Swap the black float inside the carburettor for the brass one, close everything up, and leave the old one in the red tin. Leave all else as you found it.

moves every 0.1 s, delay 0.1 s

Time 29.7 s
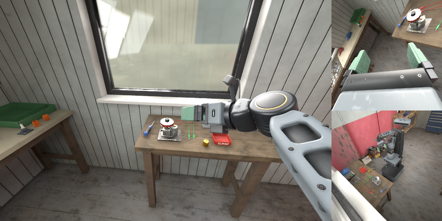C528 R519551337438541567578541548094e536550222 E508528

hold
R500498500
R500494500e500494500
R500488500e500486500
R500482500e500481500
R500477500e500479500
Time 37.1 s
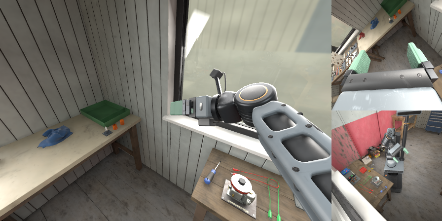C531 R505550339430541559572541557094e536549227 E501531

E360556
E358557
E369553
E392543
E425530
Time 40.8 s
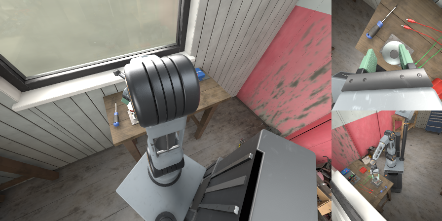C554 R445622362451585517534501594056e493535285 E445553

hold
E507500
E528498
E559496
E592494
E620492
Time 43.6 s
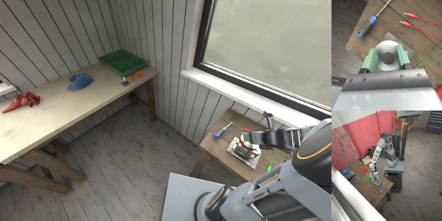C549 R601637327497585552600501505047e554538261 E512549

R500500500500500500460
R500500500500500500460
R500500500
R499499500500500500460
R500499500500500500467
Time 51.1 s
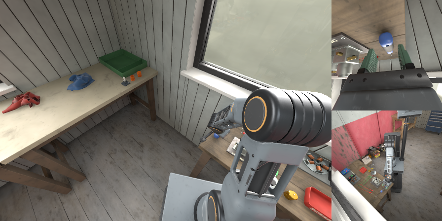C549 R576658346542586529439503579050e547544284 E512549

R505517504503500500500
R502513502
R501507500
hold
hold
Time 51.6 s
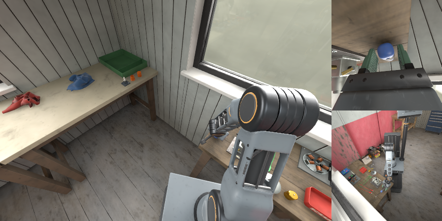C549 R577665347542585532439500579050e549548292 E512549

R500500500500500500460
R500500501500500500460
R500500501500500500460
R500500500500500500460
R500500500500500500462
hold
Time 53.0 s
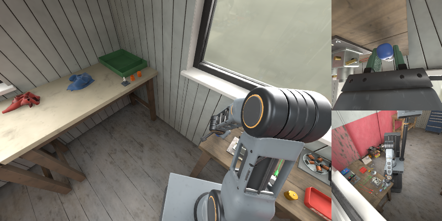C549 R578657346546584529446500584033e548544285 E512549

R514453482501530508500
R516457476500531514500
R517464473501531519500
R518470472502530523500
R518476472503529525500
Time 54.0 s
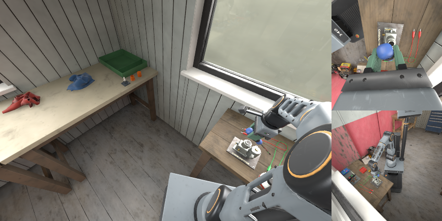C549 R595622320491599512550494586033e548537257 E512549

R517493479519523523500
R518494480521523522500
R519495481522523520500
R518498482522522517500
R513507487517516512500
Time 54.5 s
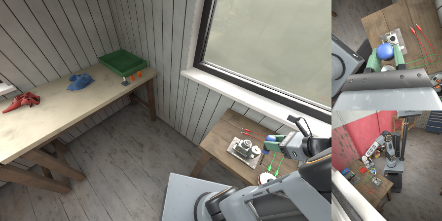C549 R605618308465575557584497555033e553537255 E512549

R508514492511510508500
R504511497505505504500
hold
hold
hold
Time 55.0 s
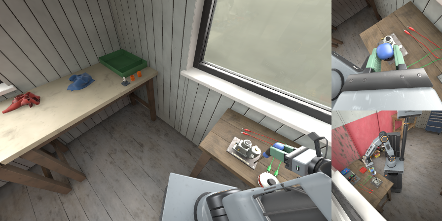C549 R609622304468558575592500539033e561539255 E512549

R500500500500500500507
R500501500
R500503500
R500503500
R499502500
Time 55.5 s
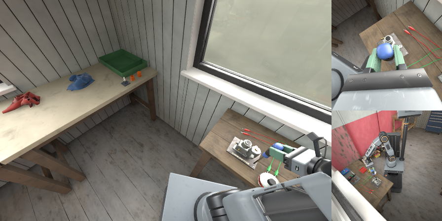C549 R609623304469558575592500539033e561539255 E512549

R499502500
R500503500
R501503500
R500500500
hold
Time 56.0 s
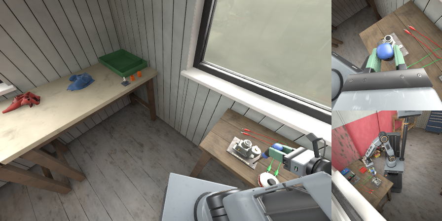C549 R609624304468557575592500539033e562539255 E512549

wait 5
R500501500
hold
hold
R500502500496500499500
R501502500489500496500
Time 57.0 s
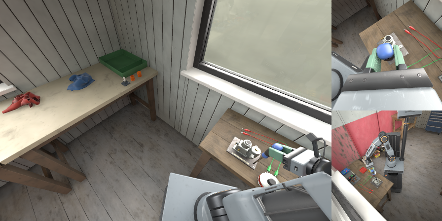C549 R609624304469558575592500539033e562539255 E512549

R501503499484500493500
R501503498483500492500
R501504498483500492500
R501503499483500492500
R501503499483500493500
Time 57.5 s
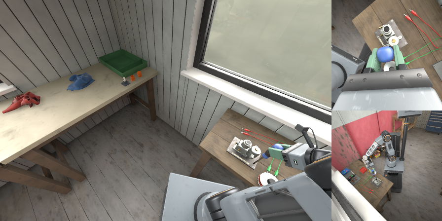C549 R609624304476580555592500539032e554537255 E512549

R501503499484500493500
R500504498483500493500
R500504498482500493500
R501503499483500493500
R501503499483500493500
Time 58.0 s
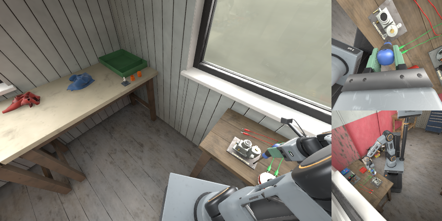C549 R610625303488595528592500539032e549537255 E512549

R500503498483500493500
R500503498483500493500
R500503499486500494500
hold
hold
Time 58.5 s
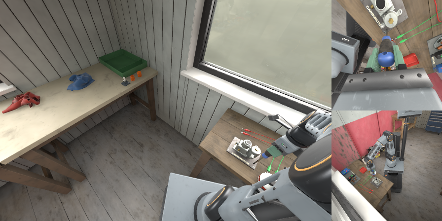C549 R610625303500600501592500539032e549537256 E512549

R501503499
hold
R500503499499500500490
hold
R500497500499502500500
R500487501498505500500
R500472502498512500500
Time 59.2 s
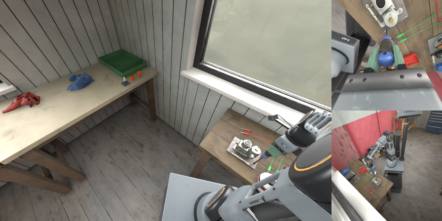C549 R610624302500600500593500538032e549537256 E512549

R500459501499523500500
R495465506500531500500
R485485516500533500500
R484499518500525500500
R492502509500512500500
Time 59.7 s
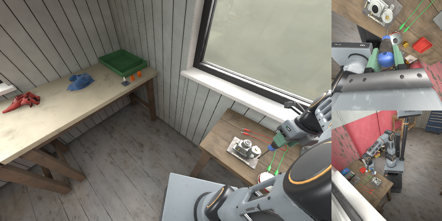C549 R607609306500600499600500495031e545536254 E512549

hold
R500500500
hold
hold
hold
R500502501
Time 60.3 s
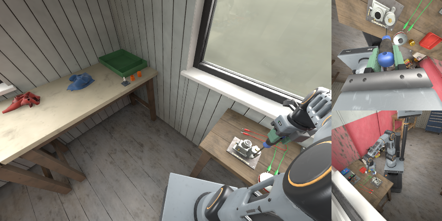C549 R604610308500600499599500484031e545536254 E512549

R501504501
R501506501
R500506501501500500500
R500504500
hold
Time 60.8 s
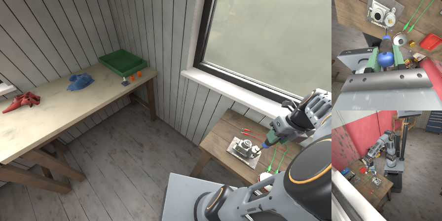C549 R605612309499600499599500484031e546536254 E512549

hold
R500504501500475500500
R500504501500450500500
R500504501500441500500
R500504501500440500500
R500504501501440500500
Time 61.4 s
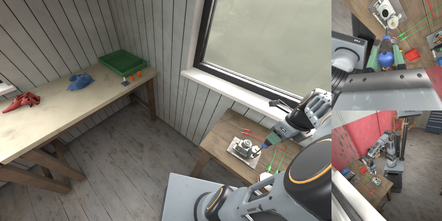C549 R605612309500600498591501541031e546536254 E512549

R499504501501440500500
R499503501501440499500
R499503501501440499500
R500503501501440500500
R500503501501440500500
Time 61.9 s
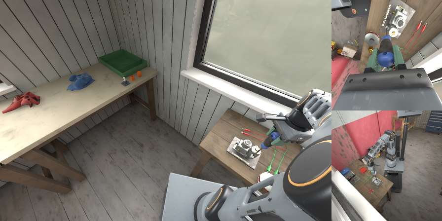C549 R604612309501600499502501600031e545536254 E512549

R500503501501441500500
R500503500501440500500
R500503500501440500500
R500503501501440500500
R500503501501441500500
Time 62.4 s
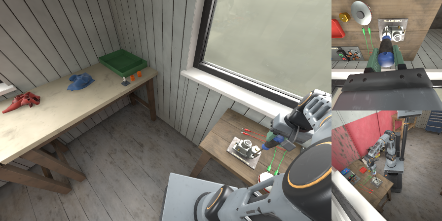C549 R604612309501600500411501545031e544536253 E512549

R500503500501441500500
R500503500501441501500
R500503501501440501500
R500503501501440501500
R500503500501441501500
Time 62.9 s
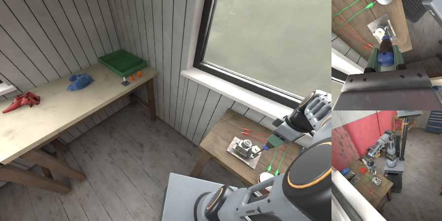C549 R604612308500600500421500439031e544536253 E512549

R500503501501441501500
R500502501500444501500
R500498501501465501500
R500493500501492501500
R499493500501523500500
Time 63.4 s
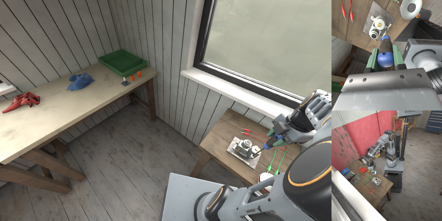C549 R604612308500600500505500400031e545536253 E512549

R499497500500547500500
R500500500500557500500
R500500501500558500500
R499499501500558500500
R499499501500559500500
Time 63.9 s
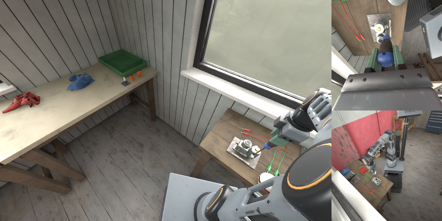C549 R604610308500600501432500426031e544536253 E512549

R500500500500559500500
R500500500501559500500
R500500501501559500500
R500500501500559500500
R500500501500560501500
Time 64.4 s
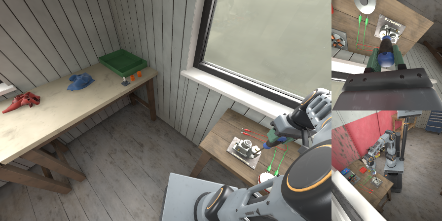C549 R604610309501600501404501529031e544536253 E512549

R500499501500560501500
R501499501500559500500
R501500501500559500500
R501501500500559500500
R501500500500559500500
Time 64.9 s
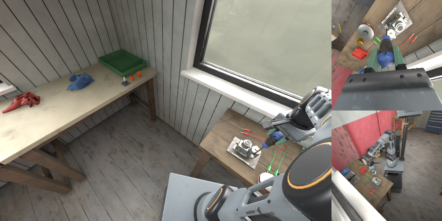C549 R604610309501600500485500599031e544536253 E512549

R501500500500559500500
R500500499500559500500
R500500499500559500500
R501499499500559500500
R501499500500560500500
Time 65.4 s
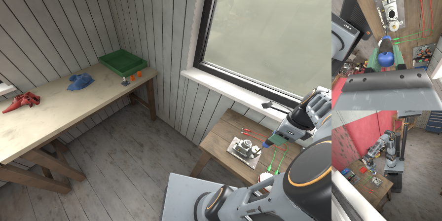C549 R604610309500600499582501557031e545536254 E512549

R500500500500555500500
R500500499500534500500
hold
hold
R500500500500500500500
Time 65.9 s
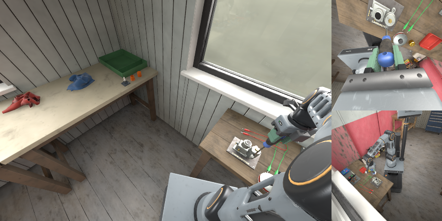C549 R605610309499600499599501485031e545536254 E512549

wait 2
R500501501
R500503501
R500505501
R500506500
R500505500
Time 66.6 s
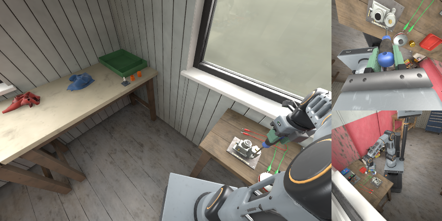C549 R605612309499600499599501485031e546536254 E512549

hold
hold
R500503500501476500500
R500503500501451500500
R499503501500442500500
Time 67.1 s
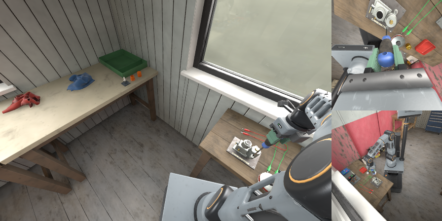C549 R605612309499600499600501509031e546536255 E512549

R499503501500440499500
R499503501501440500500
R500503501501440500500
R500503501500440500500
R499503501501440500500
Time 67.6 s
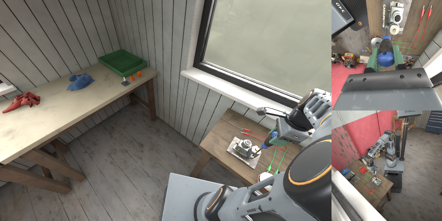C549 R604612309500600498535501594031e545536254 E512549

R499503500501440500500
R499503500501440500500
R499503500501441500500
R499503500501440500500
R499503500501440500500
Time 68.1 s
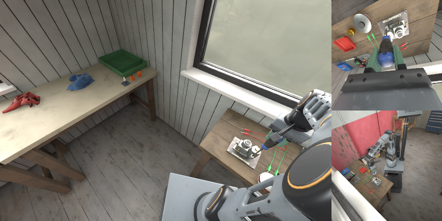C549 R604612309501600500431501572031e544536253 E512549

R500503500501440501500
R500503500501440501500
R500503500500440501500
R500503500500441501500
R500503500501441501500
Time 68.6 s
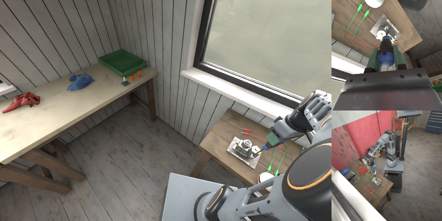C549 R604612308501600500405501469031e544536253 E512549

R500503500501440501500
R500503500500439501500
R500503500500440501500
R501503500500445501500
R500498500500465501500
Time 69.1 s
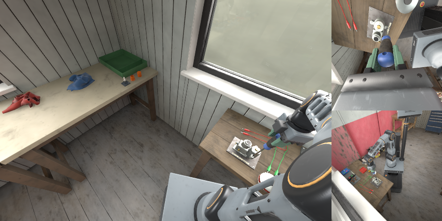C549 R604612308500600501487500401031e544536253 E512549

R500494500500492501500
R499493500500523500500
R499497500500547500500
R499500500500556500500
R499500500500558500500
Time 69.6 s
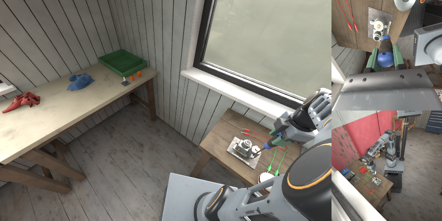C549 R604610308499600501459500409031e544536253 E512549

R499499501500559500500
R499499501500559500500
R500500501500558500500
R500500501500558500500
R500500501500559500500
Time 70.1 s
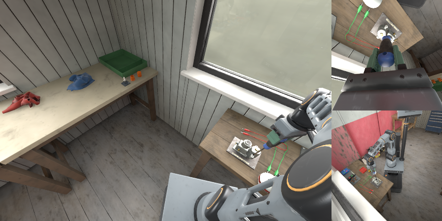C549 R604610308500600501400500496031e544536252 E512549

R500500501500559500500
R500500502501559500500
R500499502501559500500
R500499501500559500500
R501500500500559500500
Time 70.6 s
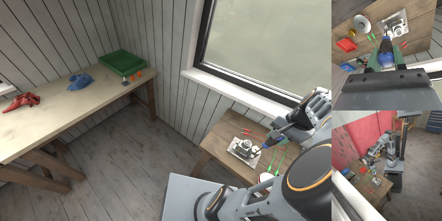C549 R604610309501600500453500588031e544536253 E512549

R502500500500559500500
R501500500500559500500
R501500500500559500500
R501500500500559500500
R501500499501559500500
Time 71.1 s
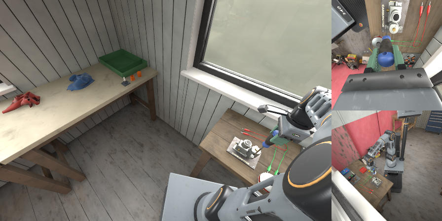C549 R604610309501600499560501580031e545536253 E512549

R501500499501558500500
R501500499500559500500
R501501499500555500500
R500505499500534500500
R499508500
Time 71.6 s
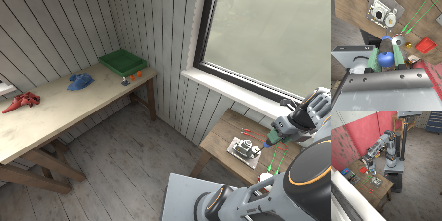C549 R605610309500600499599500489031e545536254 E512549

R500506500500502500500
R500504500
hold
hold
R500504501500474500500
R500504501500449500500
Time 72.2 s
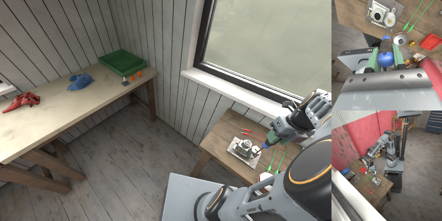C549 R605612309499600499599500484031e545536254 E512549

R500504501500441500500
R500504501500440500500
R499504501500439500500
R499504501500440499500
R499504501501440500500
